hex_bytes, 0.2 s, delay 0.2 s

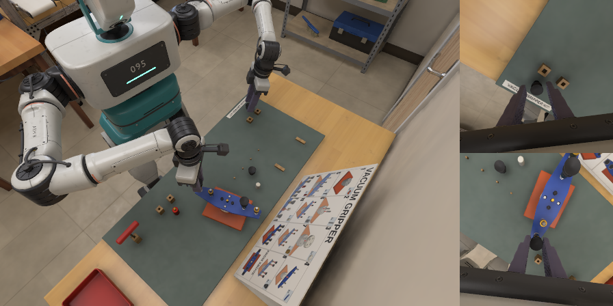R -108 726 330, 0 100 0, -14 0 -99, 26. L 69 818 728, -21 98 -2, 12 0 -99, 44. Base. Camera 863, -1 86 52, 100 2 0

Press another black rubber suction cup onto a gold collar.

802801810800800800FF480980082A800800800A7F800800800
